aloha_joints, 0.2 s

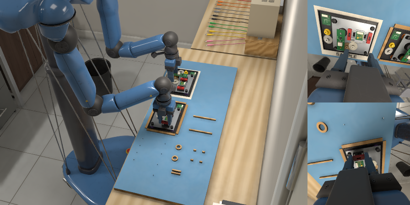R joints -23 2 108 0 -110 113, 413 -75 71, 0 0 -100, -100 0 0, 35. L joints -1 -8 125 0 -115 1, 372 212 104, 3 0 -100, 0 -100 0, 60. Torso joints 720. Base. Camera 821 -1246 1400, -26 67 -70, 95 30 -7
[-0.014, -0.142, 2.173, -0.002, -2.007, 0.010, 0.64, -0.400, 0.037, 1.878, 0.001, -1.916, 1.969, 0.37, 0.720, 0.000, 0.000, 0.000]

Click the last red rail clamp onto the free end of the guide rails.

[-0.015, -0.142, 2.174, -0.002, -2.007, 0.011, 0.64, -0.359, 0.019, 1.892, 0.060, -1.884, 1.939, 0.00, 0.720, 0.000, 0.000, 0.000]
